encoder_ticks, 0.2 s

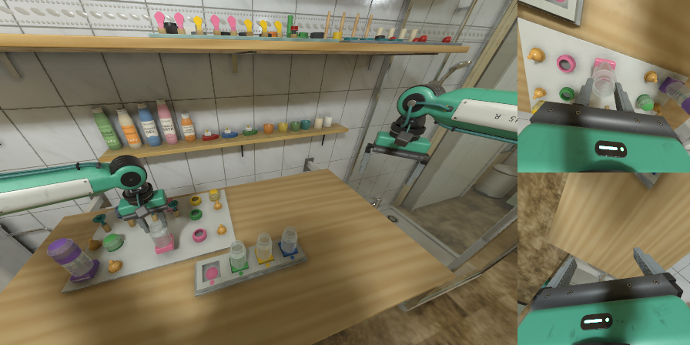R joints 131 54 -122 96 -67 91 -117, 581 -363 1168, 0 0 -100, 47 88 0, 110. L joints 113 65 -116 117 96 -81 76, 502 342 1011, 1 0 -100, -44 90 0, 40. Torso joints 648. Base. Camera 144 3 1459, 83 2 -55, 3 -100 0
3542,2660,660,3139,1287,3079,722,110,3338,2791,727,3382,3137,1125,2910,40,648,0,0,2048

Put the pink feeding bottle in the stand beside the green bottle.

3542,2661,660,3139,1287,3079,722,110,3347,2749,728,3444,3147,1151,2985,29,649,0,0,2048
